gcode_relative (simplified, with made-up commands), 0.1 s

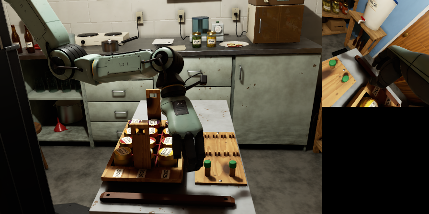R 723 -91 106, -1 0 -100, 60 -80 -1, 36, tips 19 29 149, 31 84 150, 8 84 150, -13 48 80. Base. Camera 952 -715 531, -40 83 -38, 91 42 -5

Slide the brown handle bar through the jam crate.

G91 G1 X3.0 Y-7.8 Z-8.6 A0.0 B-0.1 C-3.8 S35.9
